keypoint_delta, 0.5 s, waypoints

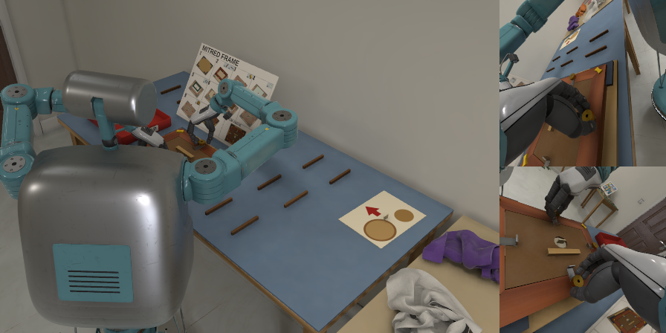R -164 917 1441, 0 100 0, -99 0 13, 26, tips 15 26 125, 24 68 125, 7 67 125. L -310 920 1305, -1 100 0, -99 -1 12, 26, tips 16 -25 124, 24 -65 125, 7 -66 125. Base. Camera 973, 0 58 81, 100 0 0

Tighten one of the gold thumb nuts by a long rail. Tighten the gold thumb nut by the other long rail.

R499501498488499535513499472t500500500i500500500m500500501 L499500500506499462495499535t499498500i500498500m500500500 B500500500
